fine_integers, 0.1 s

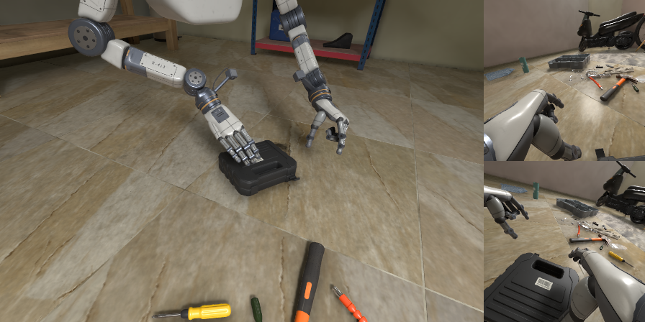R 285 -42 106, 15 36 -92, 98 -17 10, 96, tips 15 -28 114, 21 121 114, 4 123 115, -13 123 111, -29 119 90. L 434 128 124, 25 -51 -82, -97 -9 -24, 55, tips 15 1 124, 15 -94 125, 6 -44 75, -10 -40 66, -21 -39 60. Camera 763 -429 490, -64 51 -57, 61 79 2
28458,-4157,10567,-22083,-19016,-5310,9600,1490,-2807,11362,2126,12140,11393,404,12263,11523,-1262,12287,11137,-2868,11895,9037,43364,12789,12434,20161,-19775,8272,5458,1510,62,12432,1538,-9417,12518,599,-4374,7463,-989,-4007,6597,-2084,-3904,5974

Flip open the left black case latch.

28858,-5270,10905,-22139,-18866,-5703,9600,1563,-2870,11366,2134,12168,11408,410,12245,11529,-1257,12290,11132,-2843,11868,9088,43382,12810,12436,20164,-19779,8263,5424,1515,75,12433,1541,-9431,12516,601,-4375,7472,-1073,-4022,6626,-2044,-3908,5979
